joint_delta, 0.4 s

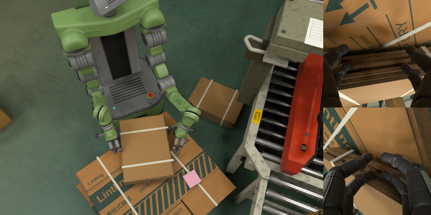R joints 0 -13 1 138 148 109 -23, 457 -185 311, 58 6 -81, -80 22 -56, 13, tips 18 -14 147, 18 14 147, -18 15 146, -18 -14 146. L joints 4 2 42 72 149 146 -68, 531 124 310, 5 -42 -91, 95 -25 17, 97, tips 18 57 147, 18 -57 147, -18 -59 146, -18 55 146. Torso joints 118. Camera 1046 -132 1671, -48 18 -86, 38 93 -2

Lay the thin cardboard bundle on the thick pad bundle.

R491517540515461596462501t500499500i500500500m500500500r500499500 L491494554486460575466499t500500500i500500500m500505501r500503501
